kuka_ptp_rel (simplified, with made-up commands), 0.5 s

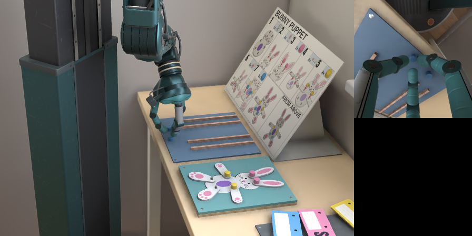R joints -111 -5 79 -22 -108 -35, 48 192 37, 0 0 -100, -83 56 -1, 16, tips 0 -17 153, 14 8 152, -14 8 153. Torso joints 835. Base. Camera 722 -1007 831, -42 77 -48, 87 49 3

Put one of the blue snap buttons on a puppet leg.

PTP_REL {A1 -0.13, A2 0.54, A3 -1.66, A4 0.19, A5 0.96, A6 0.55}
GRIP(16.3)
